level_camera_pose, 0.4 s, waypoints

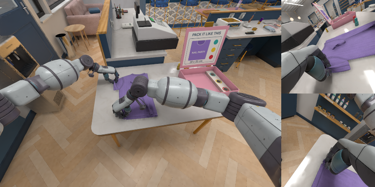R -103 602 327, 5 100 0, -99 5 -12, 0, tips 22 50 151, 30 69 153, 6 72 153. L -215 602 632, 14 99 2, -86 13 -50, 1, tips 23 -49 151, 30 -70 153, 6 -71 153. Base. Head -5 50. Camera 622, 0 77 64, 100 0 0
R474651332505600500401505488000t500500500i500500500m500500500 L446651408514599502414513450001t500500500i500500500m500500500 B500500500 E500500

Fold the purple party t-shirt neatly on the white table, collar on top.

R474650332504600500401504488000t500504499i500497499m500498499 L447648408514599502414513450000t500496499i500504499m500501500
